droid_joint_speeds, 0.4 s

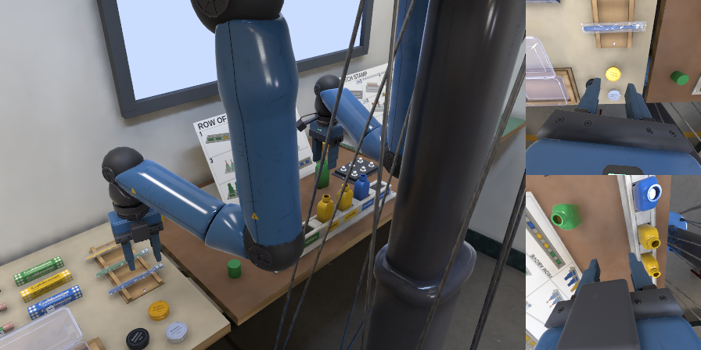R joints 16 -11 121 0 -110 80, 350 -291 163, -1 0 -100, -100 9 1, 54. L joints 20 -13 120 0 -107 147, 334 309 148, 0 0 -100, -22 -97 0, 45. Torso joints 831. Base. Camera -325 531 710, 66 -57 -49, -66 -75 -2

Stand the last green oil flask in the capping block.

[0.34, 0.55, -0.73, 0.01, 0.19, -0.14, 0.43, 0.00, 0.01, -0.01, 0.00, 0.00, 0.00, 0.52, 0.000, 0.000, 0.000, 0.000]
